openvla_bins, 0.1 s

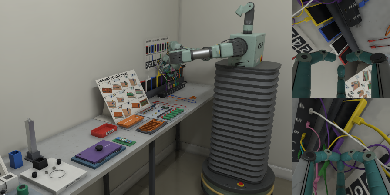R 147 -237 2486, -33 82 47, -78 -52 36, 2, tips 0 -12 131, 7 2 133, -7 3 133. L 155 -191 2213, -59 57 57, 60 79 -16, 27, tips 0 21 133, 19 -11 132, -19 -11 133. Base. Camera 679, 0 -96 -29

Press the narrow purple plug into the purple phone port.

128 130 129 128 128 128 0 128 128 128 127 127 127 129 127 127 128 128 128 128 128 128 48 128 128 128 128 128 128 128 128 128 128 128 128
